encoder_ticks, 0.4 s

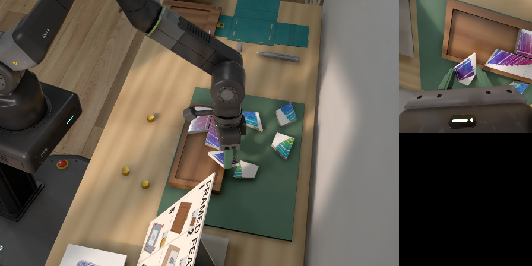R joints -14 50 73 -7 54 -13, 649 56 77, 6 -9 -99, -51 85 -11, 50. Torso joints 440. Base. Camera 865 -633 1039, -24 59 -77, 92 39 0
1889,2620,2882,1963,2668,1904,50,440,0,0,2048

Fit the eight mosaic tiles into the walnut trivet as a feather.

1839,2544,3053,1959,2518,1509,46,440,0,0,2048
